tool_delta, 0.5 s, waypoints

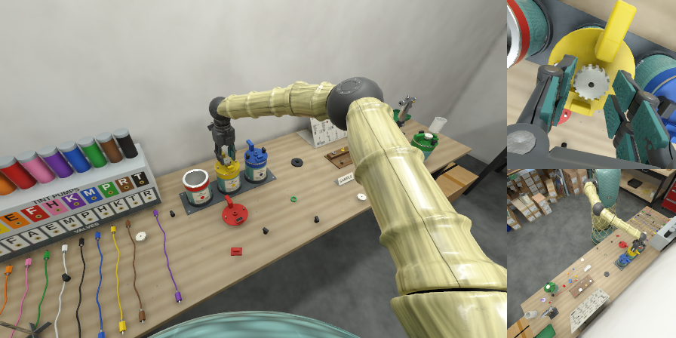R -121 628 747, 0 100 -1, 84 0 55, 43. Base. Camera 818, 0 68 73, 100 0 0

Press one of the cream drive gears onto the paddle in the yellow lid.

R500499492499501500470 B500500500
